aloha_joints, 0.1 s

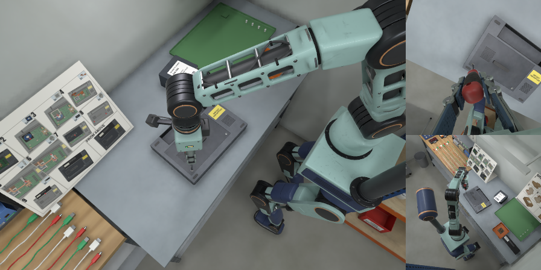R joints -51 24 -6 92 2 65 0, 380 365 191, 0 -1 -100, 70 -72 1, 31. Torso joints 355. Base. Camera 177 574 884, 27 -36 -89, -79 -61 0
[-0.891, 0.425, -0.108, 1.601, 0.044, 1.128, 0.004, 0.23, 0.355, 0.000, 0.000, 0.000]

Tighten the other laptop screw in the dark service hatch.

[-0.959, 0.428, -0.195, 1.607, 0.087, 1.120, 0.479, 0.16, 0.355, 0.000, 0.000, 0.000]
